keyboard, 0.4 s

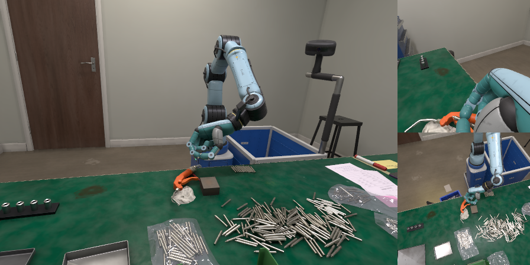R 21 311 657, -27 77 -58, -91 -1 41, 0, tips 21 45 128, 22 63 130, 8 52 79, -12 50 70, -26 49 63. Camera 1156, 2 32 95, 100 -6 0

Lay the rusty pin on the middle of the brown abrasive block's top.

> d37 f4 w22 i2 e2 l1 middle 0 1 -1 ring 0 0 -1
